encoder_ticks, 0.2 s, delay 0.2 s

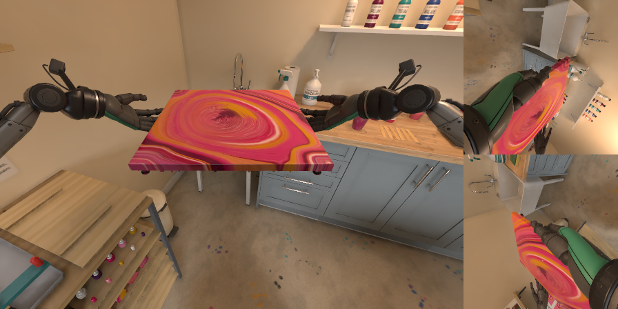R joints 47 62 -35 105 89 -45 138, 578 -190 469, 52 84 14, 42 -11 -90, 15, tips 69 88 87, 30 114 118, 5 122 125, -19 114 119, -43 97 103. L joints 40 55 -24 104 85 -52 135, 580 190 469, 50 -85 14, -43 -11 90, 16, tips 69 -87 87, 30 -114 118, 6 -121 124, -19 -115 119, -42 -98 103. Torso joints 443. Base. Head 0 38. Camera 88 0 665, 79 0 -62, 0 -100 0
2578,2754,1651,3243,3058,1531,3617,15,69,88,87,30,114,118,5,122,125,-19,114,119,-43,97,103,2506,2676,1771,3227,3013,1451,3580,16,69,-87,87,30,-114,118,6,-121,124,-19,-115,119,-42,-98,103,443,0,0,2048,2047,2480

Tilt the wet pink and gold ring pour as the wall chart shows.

2588,2781,1671,3277,3071,1510,3645,14,69,88,87,30,114,118,6,120,125,-19,114,119,-41,96,103,2517,2700,1790,3260,3028,1425,3606,15,69,-87,87,30,-114,118,7,-119,125,-19,-115,119,-42,-97,103,443,0,0,2048,2047,2480
